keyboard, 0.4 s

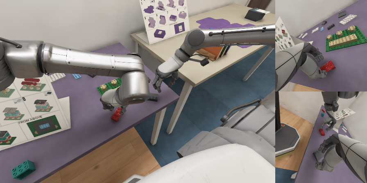R 128 452 423, 1 100 -2, -95 1 -32, 42, tips 14 21 134, 26 80 136, 7 80 136, -11 43 71. L -93 478 317, 0 100 1, 87 0 -49, 42, tips 14 -22 134, 25 -80 135, 7 -80 135, -11 -43 71. Base. Camera 536, 0 75 66, 100 0 0

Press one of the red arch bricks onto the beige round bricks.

R> x1 L> f3 s1 q1 x1
